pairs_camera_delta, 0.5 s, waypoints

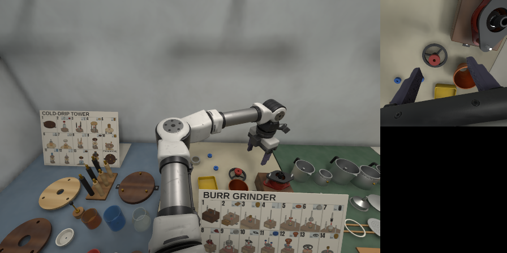R 285 123 705, 0 79 61, 39 56 -73, 76. Base. Camera 1476, 0 -80 -60

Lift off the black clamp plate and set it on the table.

position x=+78 y=+40 z=-56 rotation rx=-0.4 ry=+17.1 rz=+13.0 | base forward=+0 left=+0 turn_left=+0.0
